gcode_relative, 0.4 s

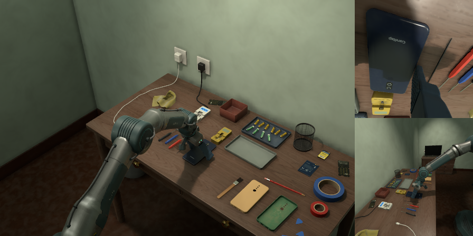R 797 216 22, 35 18 -92, -1 98 19, 90. Camera -220 -743 1295, 55 56 -62, 68 -73 -6

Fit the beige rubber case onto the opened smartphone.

G91 G1 X4.3 Y-3.1 Z15.4 A0.0 B0.0 C0.0 S90.0
